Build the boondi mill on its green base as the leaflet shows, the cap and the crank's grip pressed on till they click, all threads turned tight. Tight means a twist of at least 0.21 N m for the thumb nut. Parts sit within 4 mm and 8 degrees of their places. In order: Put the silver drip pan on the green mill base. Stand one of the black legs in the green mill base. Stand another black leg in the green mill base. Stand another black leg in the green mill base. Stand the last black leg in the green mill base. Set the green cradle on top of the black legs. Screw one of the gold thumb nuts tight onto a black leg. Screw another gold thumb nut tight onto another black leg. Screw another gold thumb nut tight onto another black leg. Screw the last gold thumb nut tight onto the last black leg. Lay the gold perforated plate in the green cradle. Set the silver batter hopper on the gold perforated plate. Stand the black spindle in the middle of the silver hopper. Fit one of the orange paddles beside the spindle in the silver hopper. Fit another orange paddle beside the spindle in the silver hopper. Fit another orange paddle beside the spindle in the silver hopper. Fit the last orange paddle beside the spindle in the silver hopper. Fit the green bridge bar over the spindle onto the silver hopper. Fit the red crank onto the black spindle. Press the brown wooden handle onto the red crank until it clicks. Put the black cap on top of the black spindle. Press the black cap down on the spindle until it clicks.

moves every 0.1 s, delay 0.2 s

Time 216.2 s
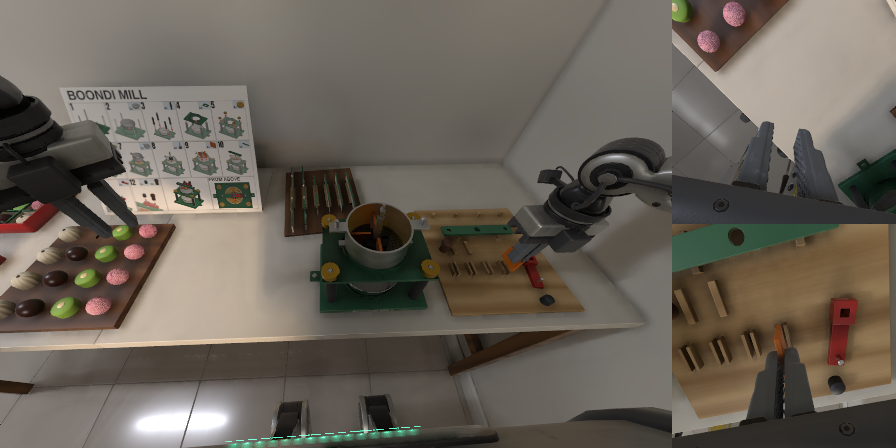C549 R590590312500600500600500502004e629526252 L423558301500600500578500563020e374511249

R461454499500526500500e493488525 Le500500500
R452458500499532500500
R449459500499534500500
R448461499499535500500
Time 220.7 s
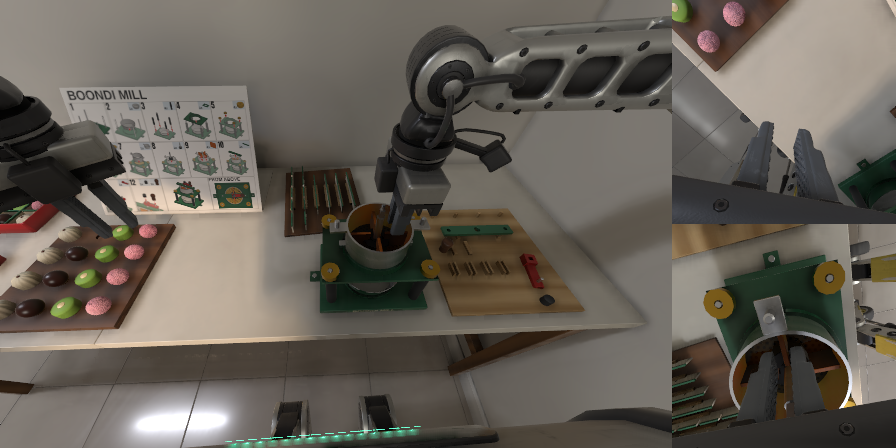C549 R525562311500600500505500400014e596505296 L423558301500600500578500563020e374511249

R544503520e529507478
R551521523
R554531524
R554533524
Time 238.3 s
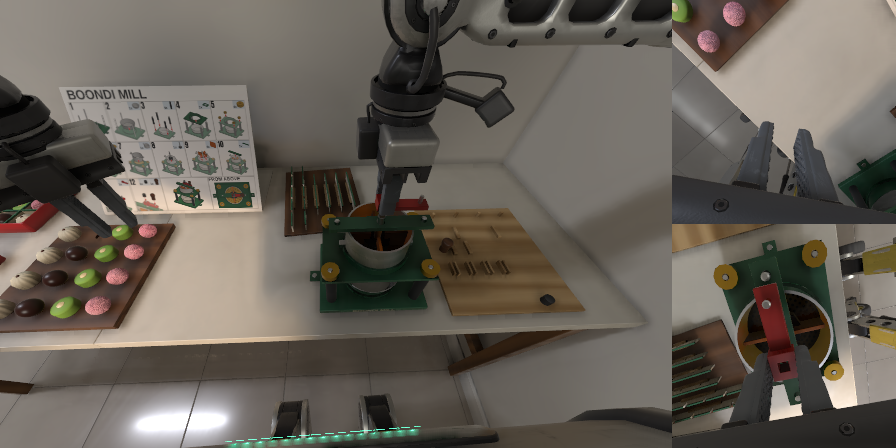C549 R518555311502600500503500400021e588500299 L423558301500600500578500563020e374510249

R500507500
R500508500
R500507500
R500504500
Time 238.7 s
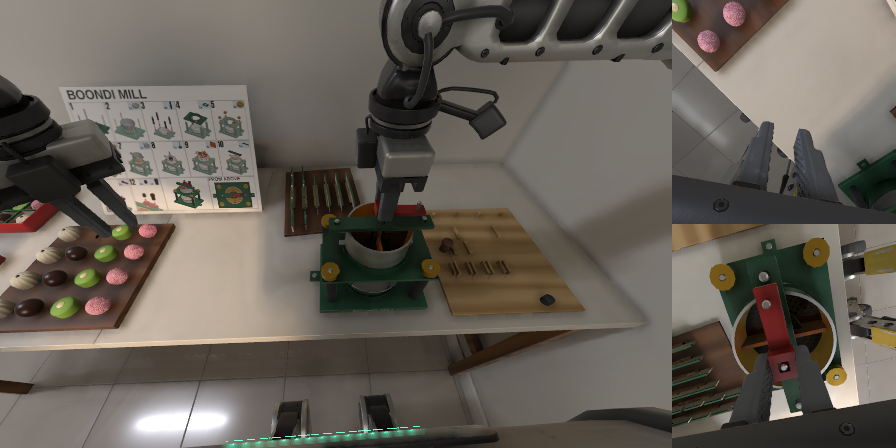C549 R518559311502600500503500400021e588502300 L423558301500600500578500563020e374510249

hold
hold
R500501500500500500513
hold
hold
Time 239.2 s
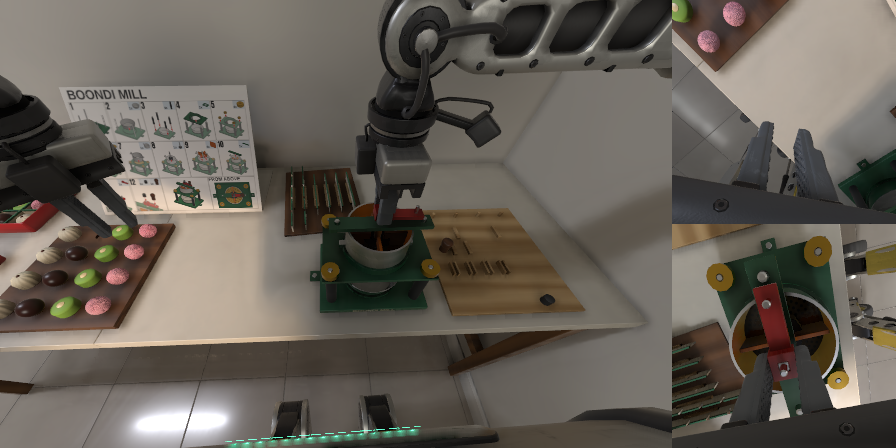C549 R518560311502600500503500400021e588502300 L423558301500600500578500563020e374510249

hold
R500494500
R500485500
R502473501e501486494
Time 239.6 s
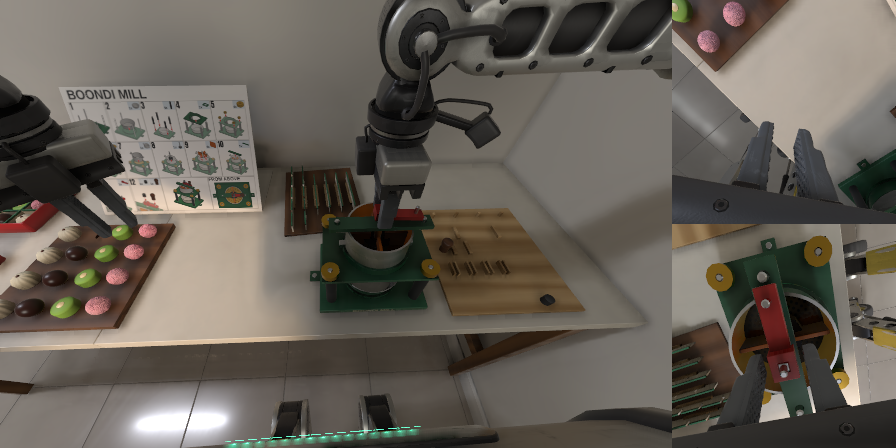C549 R518560311502600500503500400034e588502300 L423558301500600500578500563020e374510249

R507461502e504482490
R517466506e513488488
R530486510500499500500
R541510514500498501506
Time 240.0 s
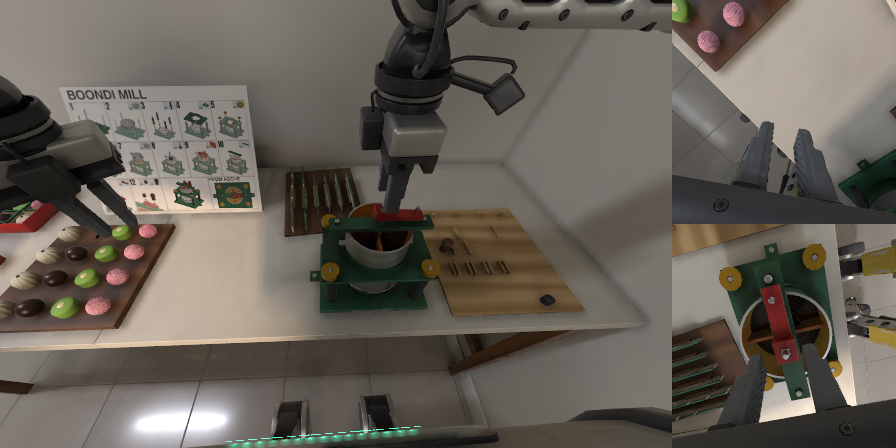C549 R520547311502600500503500400034e590496296 L423558301500600500578500563020e374510249

R548530516
R551539516499498500500
R551542516500498500500
R548545515500499501500
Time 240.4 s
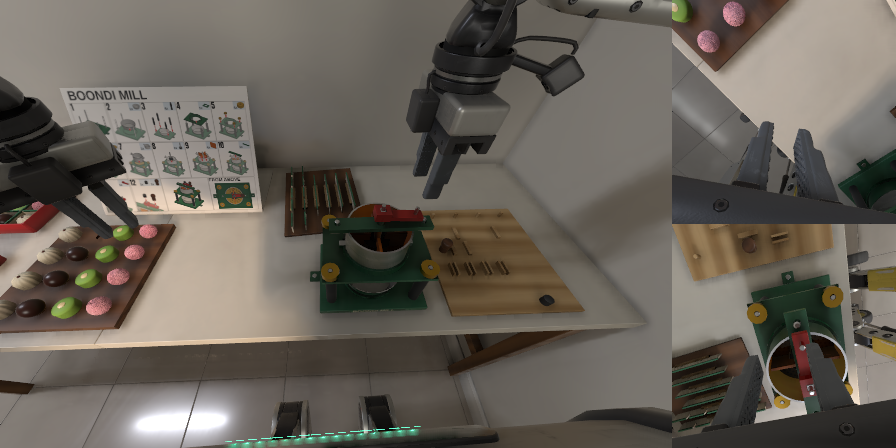C549 R538554318501600500505500400040e606507289 L423558301500600500578500563020e374510248

R544549514500499501500e523524478
R535551512e515518484
R523551508
R513544504
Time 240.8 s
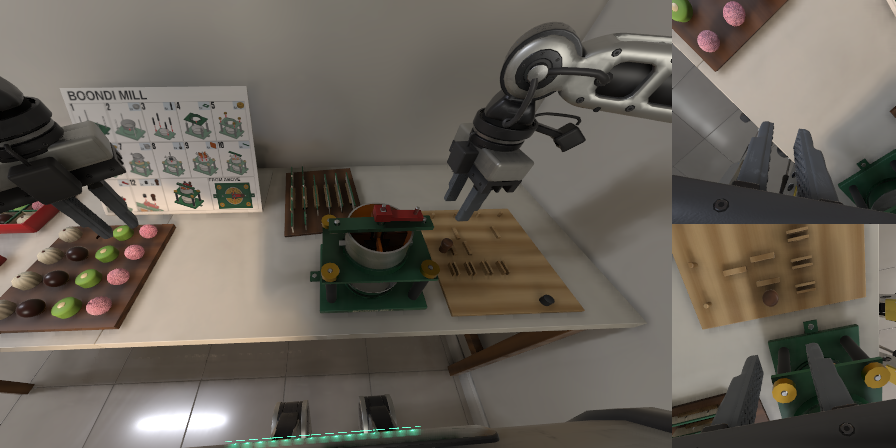C549 R558574324500600499507499400040e616517280 L423558301500600500578500563020e374510249

R505530502
R501516501501499500500
R500506500
R500501500500500500500
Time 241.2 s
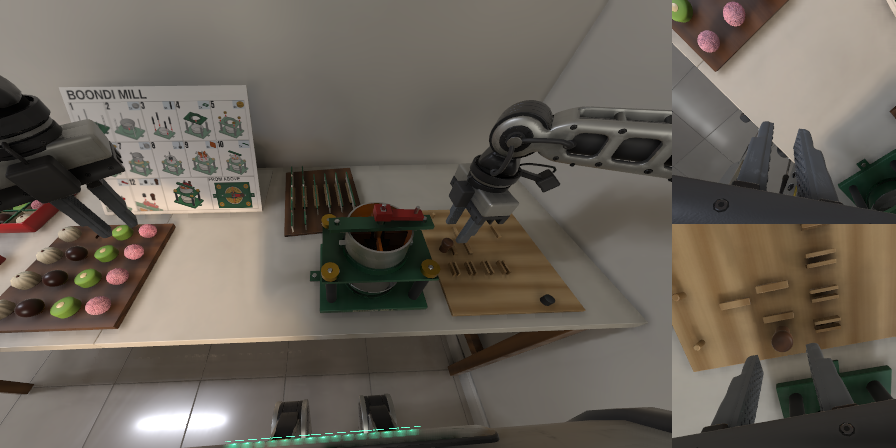C549 R563590326500600500508500400040e617522280 L423558301500600500578500563020e374510249

hold
hold
R500505500
R500511501
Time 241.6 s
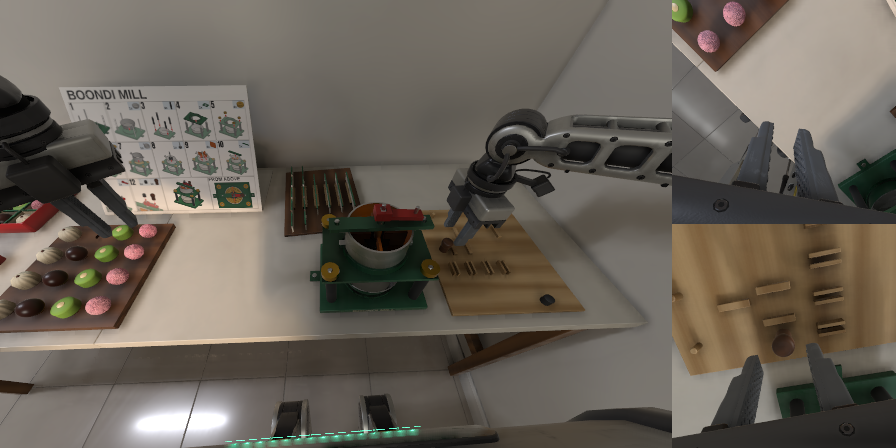C549 R563591326500600500508500400040e617522280 L423558301500600500578500563020e374510249

R500518501
R499521500
R500519500
R500513500
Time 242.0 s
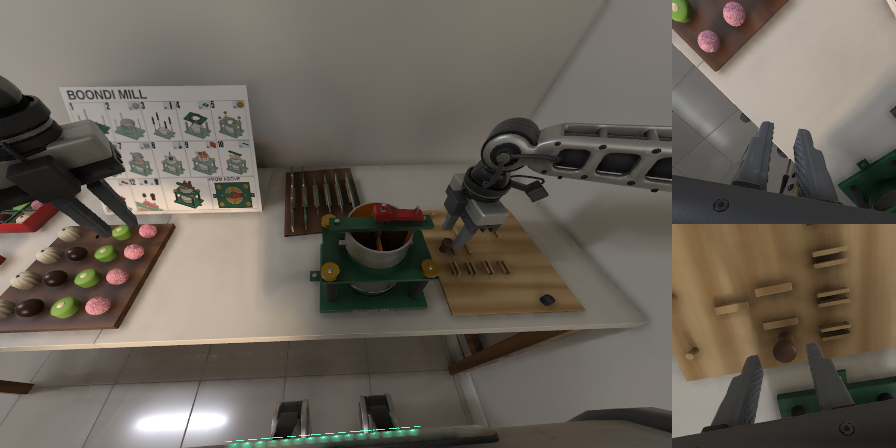C549 R563597326500600500508500400040e616524281 L423558301500600500578500563020e374510249

R500507500
R500503500500500500460
hold
hold
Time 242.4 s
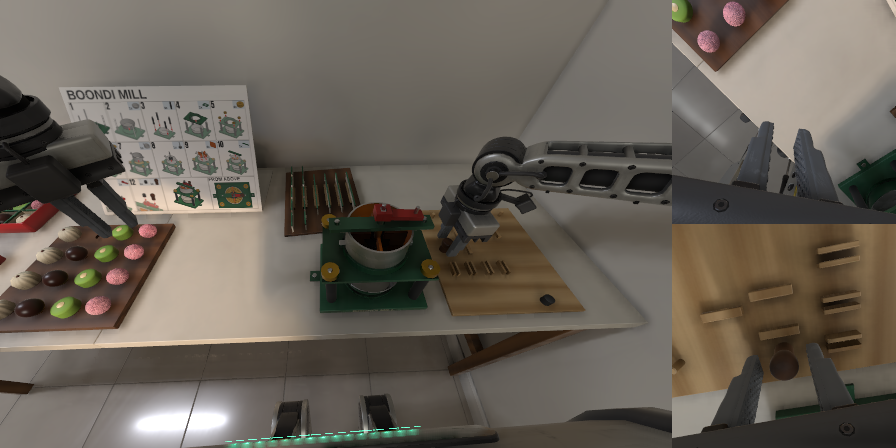C549 R563602326500600500508500400040e615526281 L423558301500600500578500563020e374510249

hold
R500499500
R499492500
R499481500
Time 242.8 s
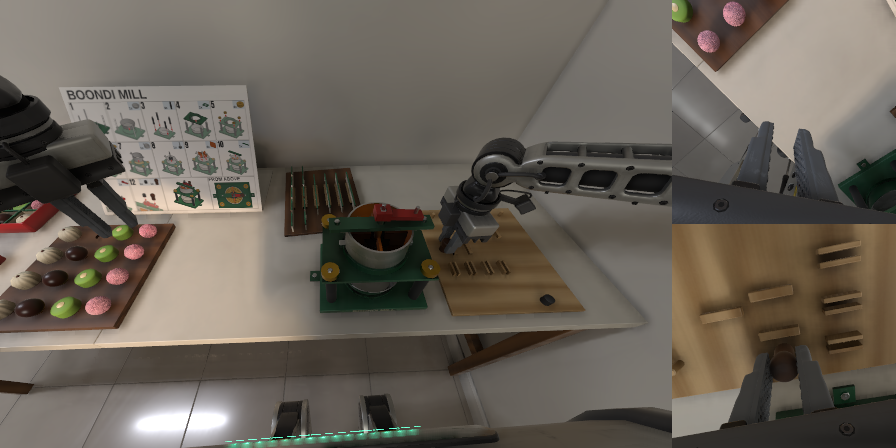C549 R563602326500600500508500400022e615526281 L423558301500600500578500563020e374510249

R496465498
R491452495e501481497
R482444492500501501500
R475444489
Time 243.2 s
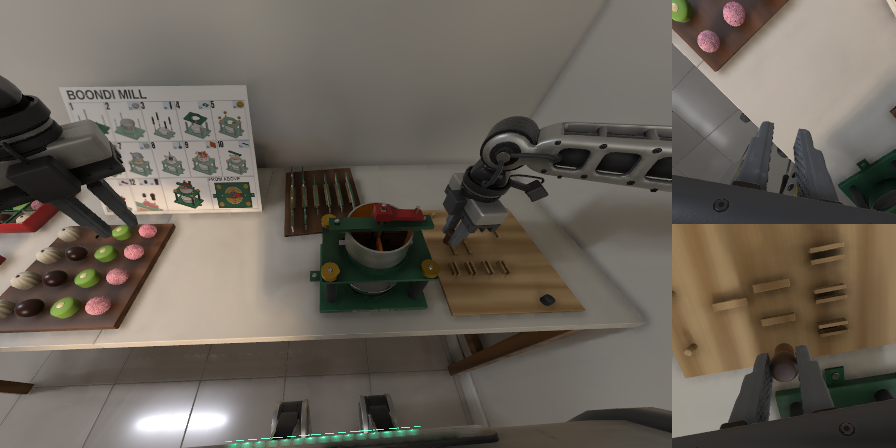C549 R561587325500600500508500400022e616520280 L423557301500600500578500563020e374510249

R471445487499501502500
R468447485499501502500
R467448484500501502500
R467449485500501502500e482473512
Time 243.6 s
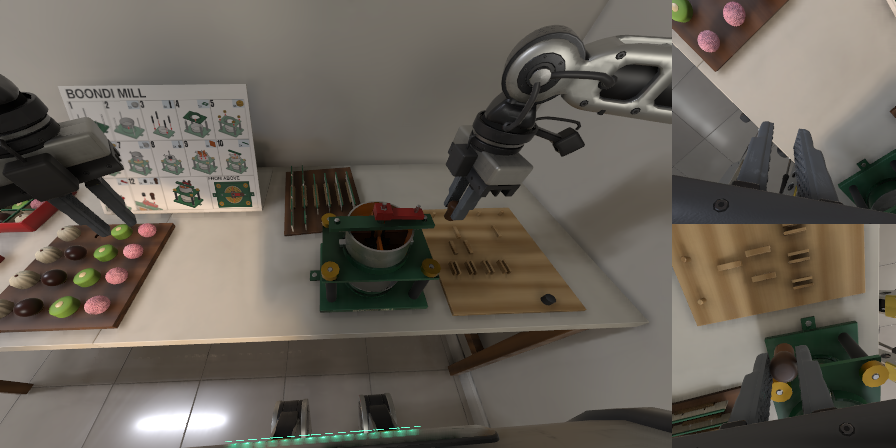C549 R549563320497600500506500400022e612511283 L423557301500600500578500563020e374510249

R469455486499502502500e481473511
R472465488e482476509
R478486490500501501500e487489508
R484504493e493498506
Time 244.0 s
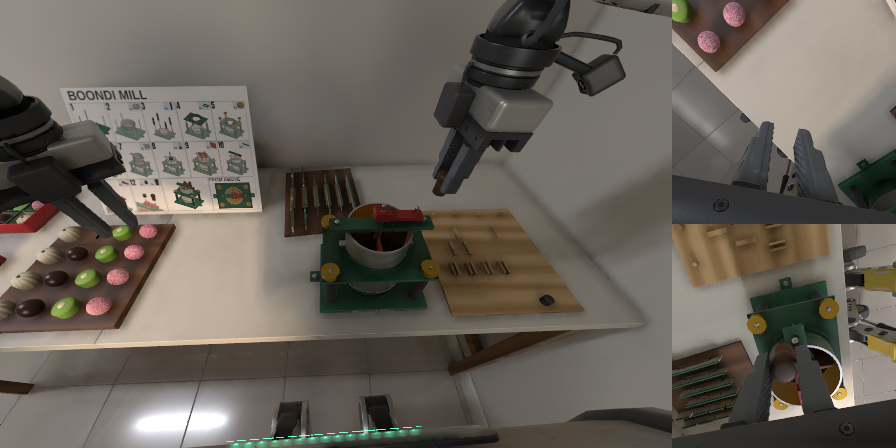C549 R535545313495600500504500400022e605501288 L423558301500600500578500563020e374510249

R491514496500500501500
R496515499
R499510500
hold
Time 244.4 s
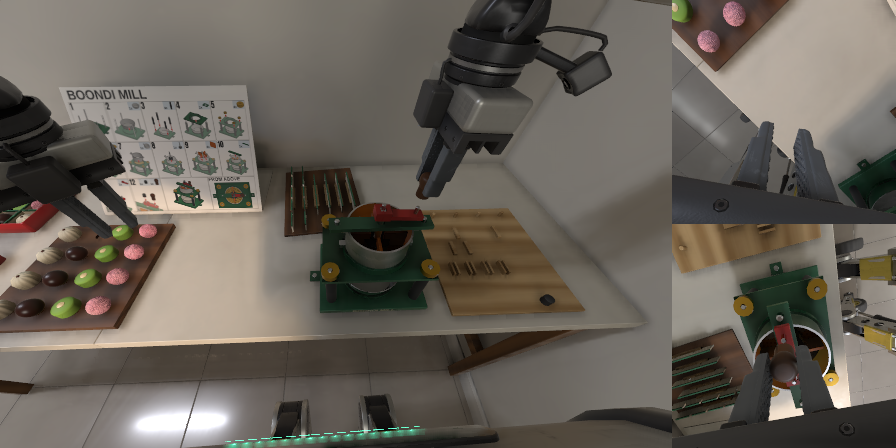C549 R531548311494600500504500400022e602501290 L423558301500600500578500563020e374510249

hold
hold
R501503500
R502505500
R501507500
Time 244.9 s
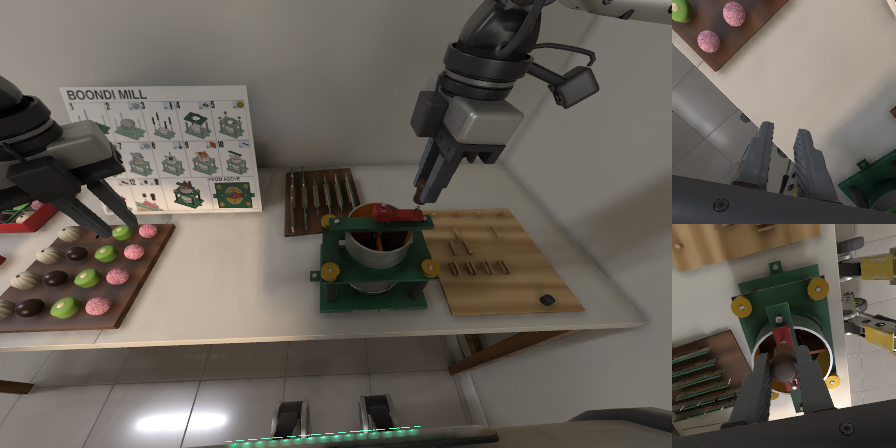C549 R531549311494600500504500400022e603502290 L423558301500600500578500563020e374510249

R500508500
R500508500
R500508500
R500508500
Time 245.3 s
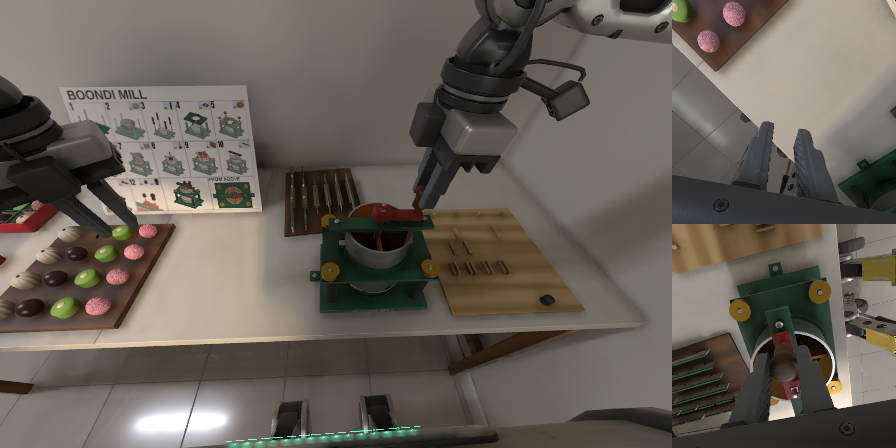C549 R531553311494600500504500400022e603504290 L423558301500600500578500563020e374510249

R500508500
R500507500500500501500
R500507500500500503500
R500510500500500504500
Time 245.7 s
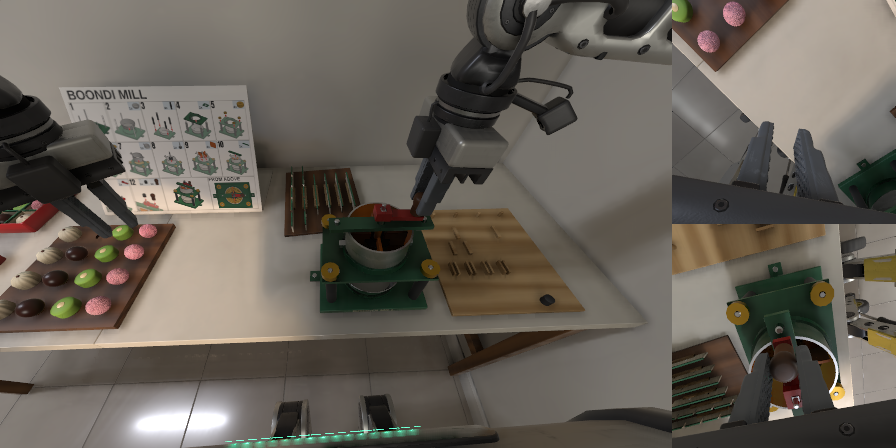C549 R531556311494600500504500400022e604505290 L423558301500600500578500563020e374510249

R500513500499500504500
R500513500499500504500
R499514500499500504500
R498513499
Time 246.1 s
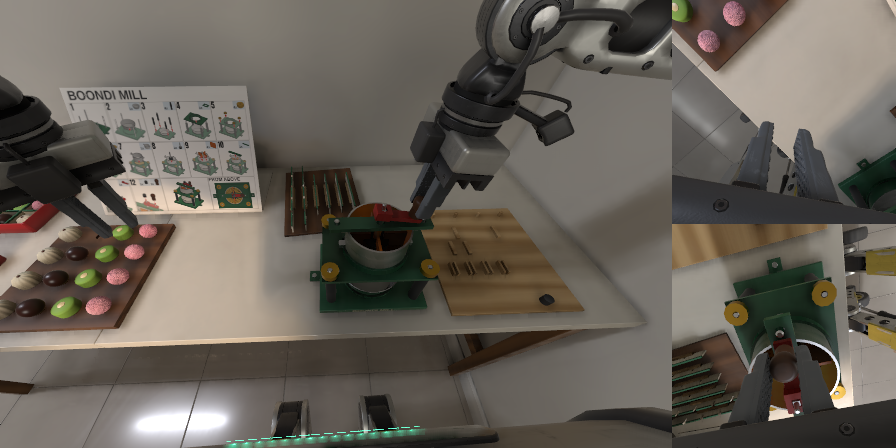C549 R532558312488599500504501400022e607508289 L423558301500600500578500563020e374510249

R498510499499500500500
R498504499499500497500
R497497499500500494500
R497493500500500494500
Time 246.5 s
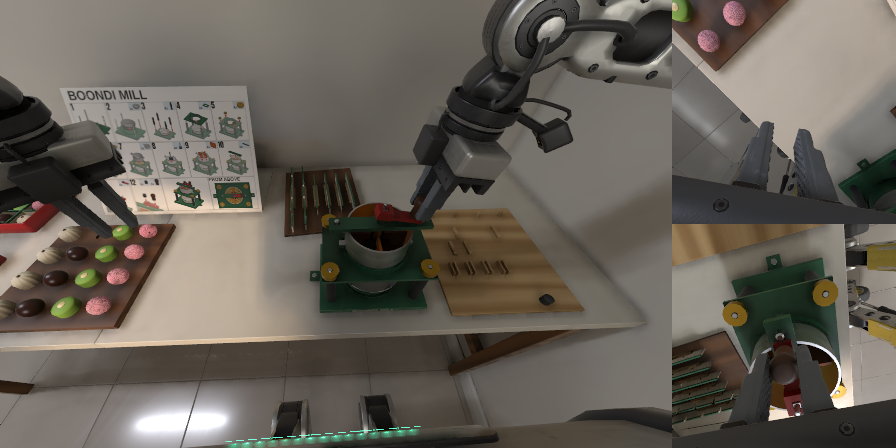C549 R532558312487599500504501400022e607508288 L423558301500600500578500563020e374510249

R498490500500500495500
R500492500
hold
hold
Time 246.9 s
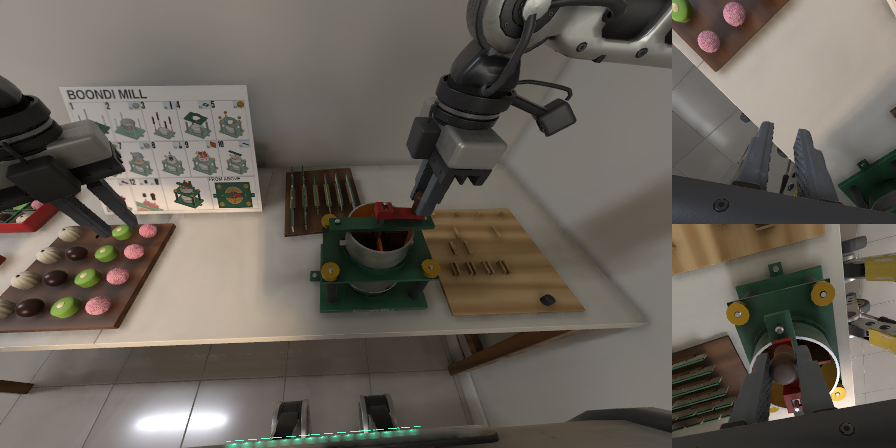C549 R531555311495600500504500400022e603505291 L423558301500600500578500563020e374510249

hold
R500503499
R500506499
R500505499
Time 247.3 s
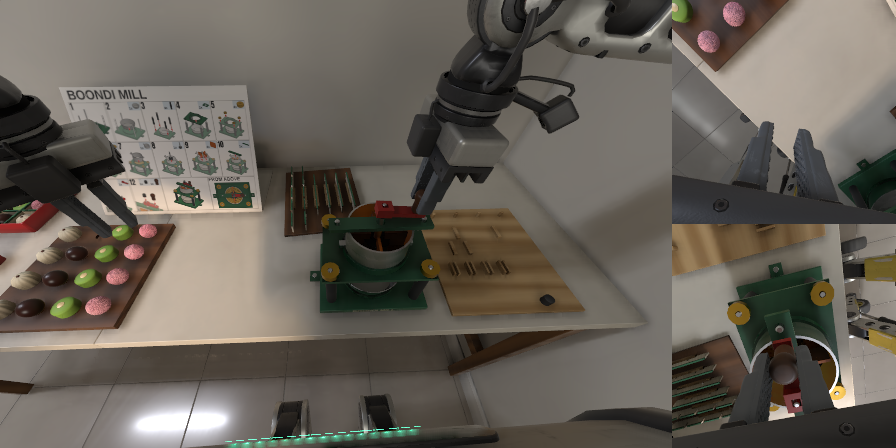C549 R531555311494600500504501400022e603505291 L423558301500600500578500563020e374510249

R500502500500500500514
R500500500
hold
hold
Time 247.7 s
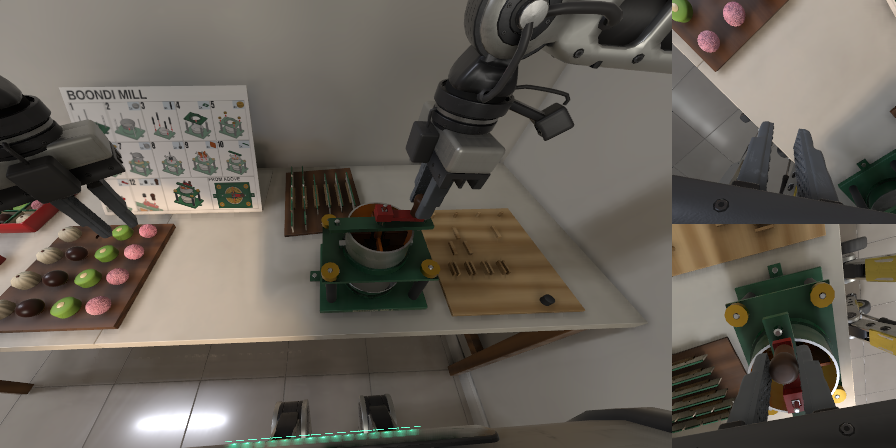C549 R531557311495600500503500400036e603506291 L423558301500600500578500563020e374510249

R500498500
R500492500
R500483500e499490497
R504471499500499500500e500486494
R509464498500498500500e504487491
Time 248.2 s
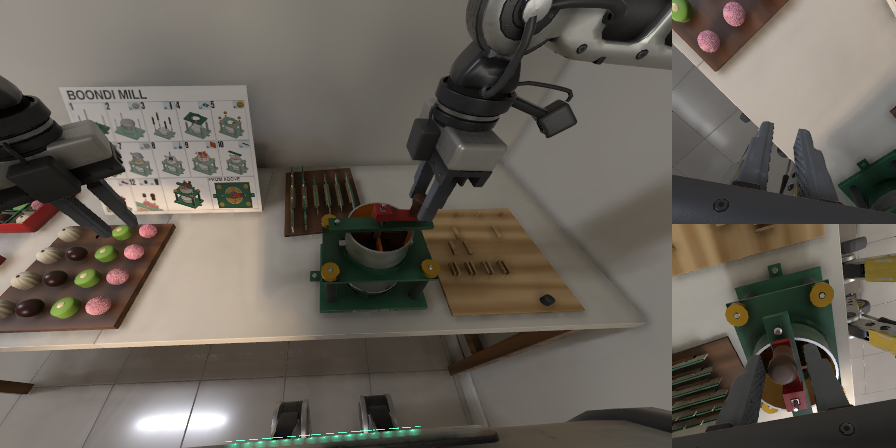C549 R531554311494600500503500400036e603504290 L423558301500600500578500563020e374510249

R521476495500497499500e513496485
R533495493500495499497
R542517491500493499500
R546532490500493499500
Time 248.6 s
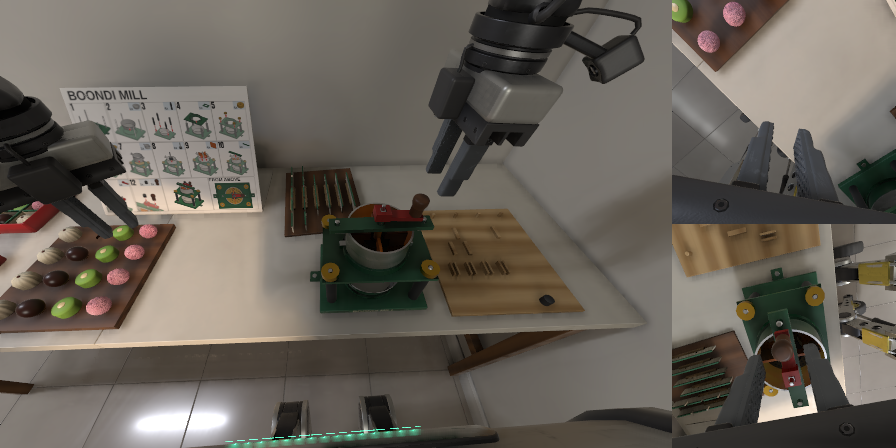C549 R538543310495600500507501400036e609502284 L423558301500600500578500563020e374510249

R548539489500493499500
R548540489500492498500
R548540489500492498500
R548539489500493499500
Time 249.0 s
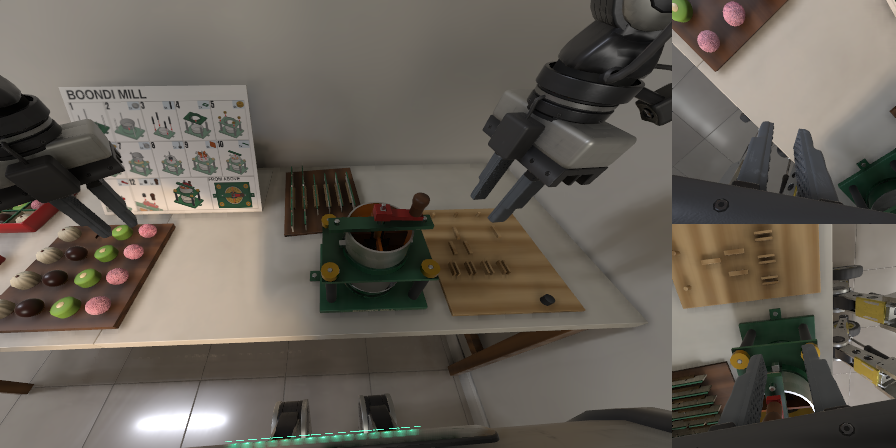C549 R558556305496600500518501402033e623516267 L423557301500600500578500563020e374510249

R548539490500493499500
R548540489500492498500
R548539490500492498500
R547538490500493499500
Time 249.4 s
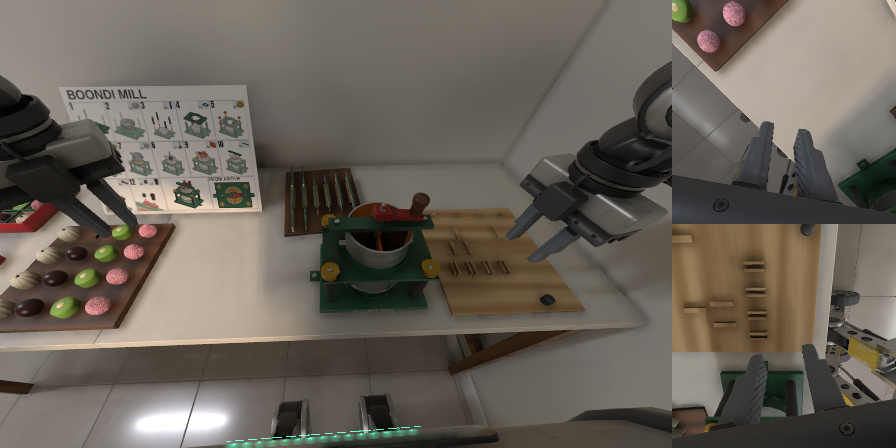C549 R578574301497600500529501404033e630525246 L423557301500600500578500563020e374510249

R542535491500493499500e499508466
R536530492501494499500e498506474
R525520495501496499500e498504484
R515512496500498499500
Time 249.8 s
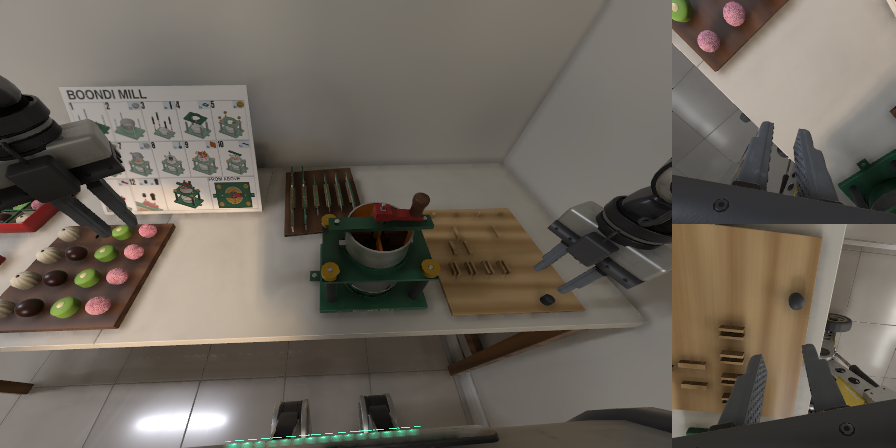C549 R598590297499600500539500408033e630529231 L423557301500600500578500563020e374510249

R507505499500499499500
hold
R500500500
hold
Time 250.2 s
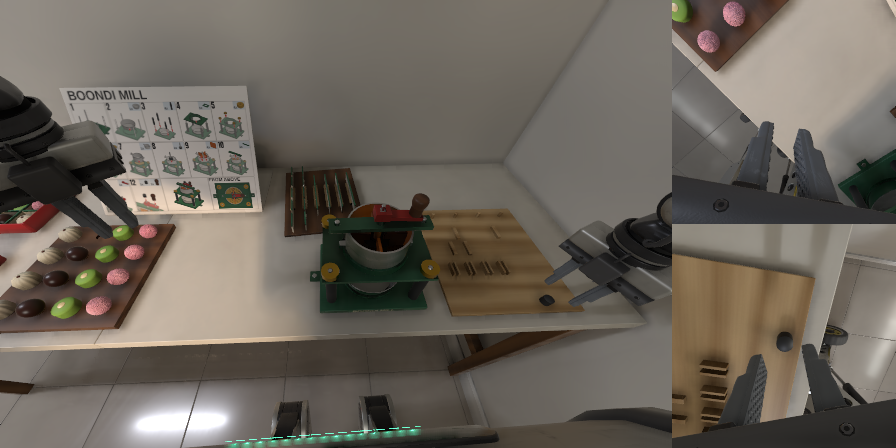C549 R604595295500600500542500409033e630530229 L423558301500600500578500563020e374510249

R499502500
R499510500
R500518499
R500521499
R500519500
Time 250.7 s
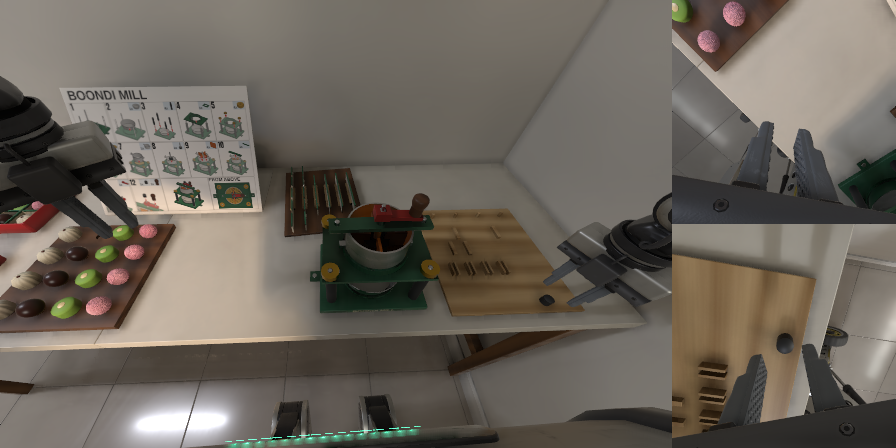C549 R604597295500600500542500409033e630529230 L423558301500600500578500563020e374510249

R500512500
R500505500500500500467
R500502500
hold
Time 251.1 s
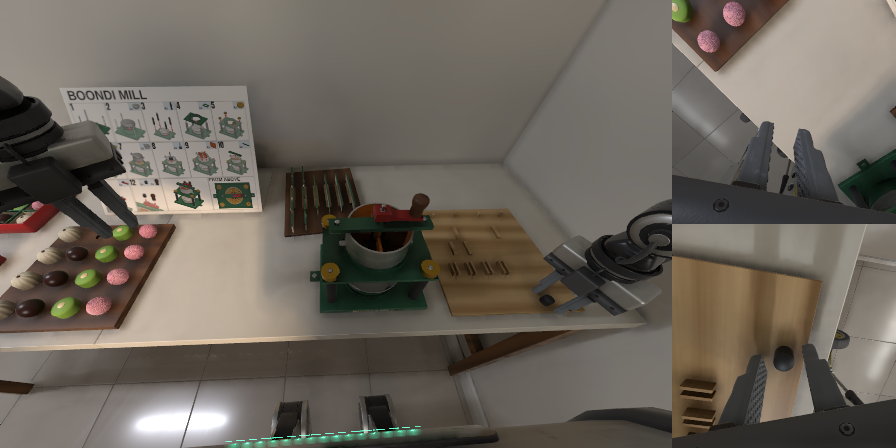C549 R604604295500600500542500409033e630529231 L423558301500600500578500563020e374510249

hold
R500499500
R500492500
R498481501
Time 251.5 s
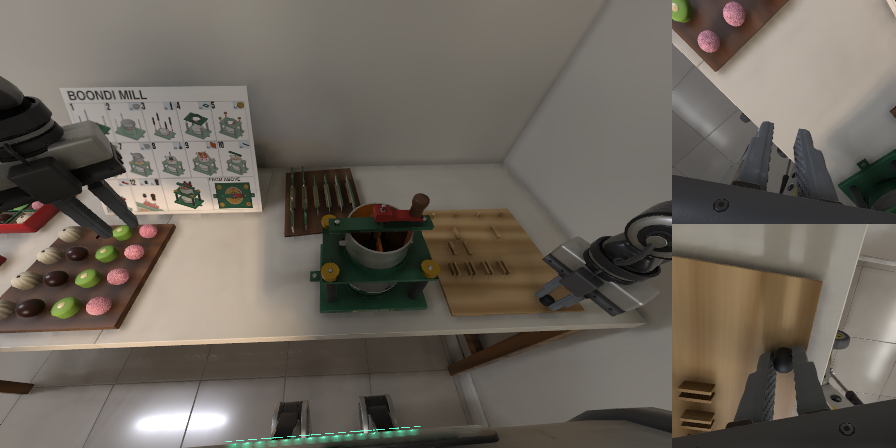C549 R604604295500600500542500409017e630529231 L423558301500600500578500563020e374510249

R491465502
R481454503
R468453506
R456457508
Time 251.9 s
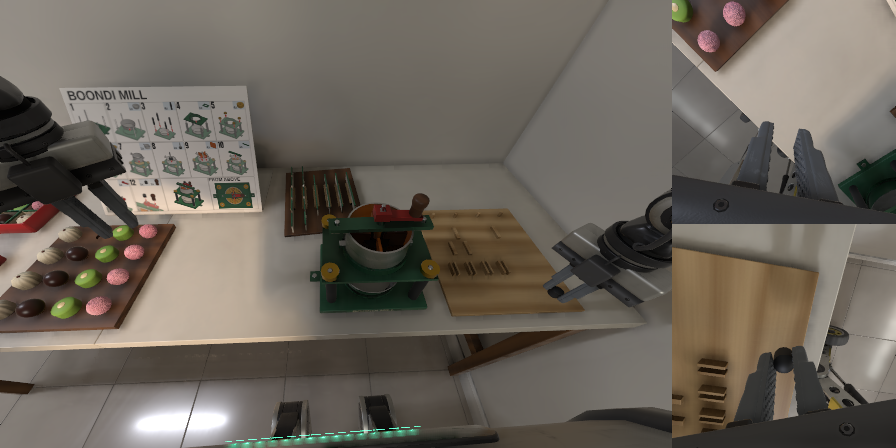C549 R600591296500600500542500409017e630529231 L423558301500600500578500563020e374510249

R450460510500501500500
R447463510
R447464510
R447464510499501501500e485476556
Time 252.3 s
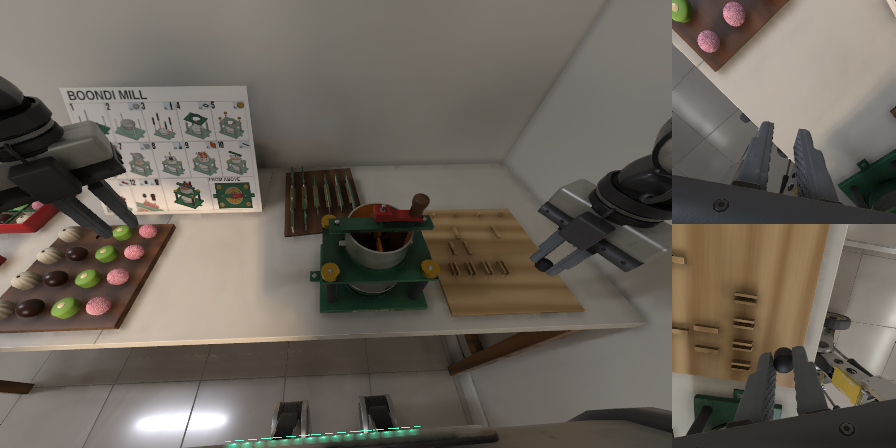C549 R579573300500600501541500409017e629525248 L423558301500600500578500563020e374510249

R447464510e478469555
R447464510500501500500
R447465510
R447465510
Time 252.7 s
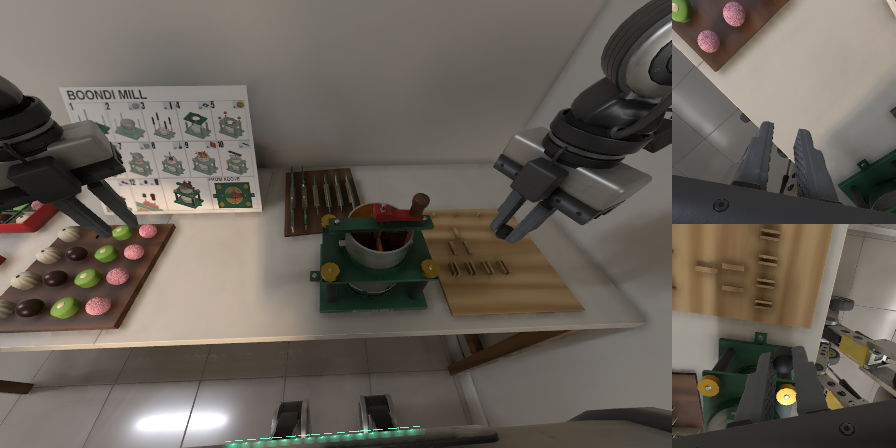C549 R556557304501600500540500408017e620512272 L423558301500600500578500563020e374510249

R447464510500501501500
R447466510e455469532
R450475509e456473525
R455489508
